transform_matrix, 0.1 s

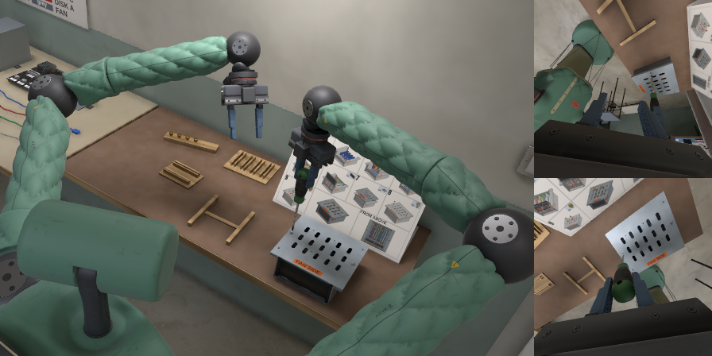R 693 -17 267, -2 1 -100, -30 -95 0, 32. L 676 156 325, -34 -41 -85, 76 -65 0, 54. Base. Camera -243 -411 1034, 70 37 -61, 55 -82 13
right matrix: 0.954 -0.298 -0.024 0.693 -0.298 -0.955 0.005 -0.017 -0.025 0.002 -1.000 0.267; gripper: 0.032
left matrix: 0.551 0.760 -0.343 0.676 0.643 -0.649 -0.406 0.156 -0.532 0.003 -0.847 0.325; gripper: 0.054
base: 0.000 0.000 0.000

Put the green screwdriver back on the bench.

right matrix: 0.954 -0.298 -0.029 0.691 -0.298 -0.955 0.006 -0.017 -0.029 0.003 -1.000 0.276; gripper: 0.000
left matrix: 0.552 0.760 -0.343 0.676 0.644 -0.649 -0.405 0.156 -0.530 0.002 -0.848 0.325
